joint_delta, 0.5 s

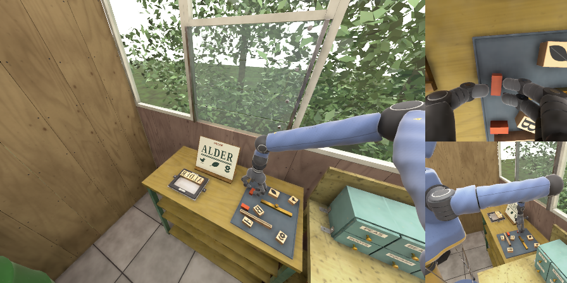R joints 97 32 -124 103 -59 -1 -78, 722 -180 884, -1 0 -100, -54 -84 1, 23, tips 0 -25 158, 15 21 160, -15 21 160. Torso joints 826. Camera 145 4 1658, 81 10 -58, 12 -99 0

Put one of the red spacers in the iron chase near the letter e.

R492498498495505495497498t500501501i500500500m500500500 T499
